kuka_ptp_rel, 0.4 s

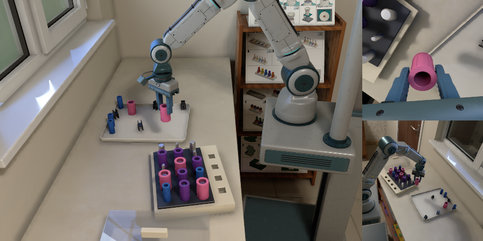R joints -13 26 5 105 -3 49 -41, 525 147 179, 0 0 -100, 87 -49 0, 38. Torso joints 505. Base. Camera 152 1232 841, 24 -81 -53, -97 -25 -5

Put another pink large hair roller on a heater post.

PTP_REL {A1 -5.88, A2 -6.21, A3 3.47, A4 11.08, A5 -0.84, A6 -4.55, A7 3.98}
GRIP(29.7)
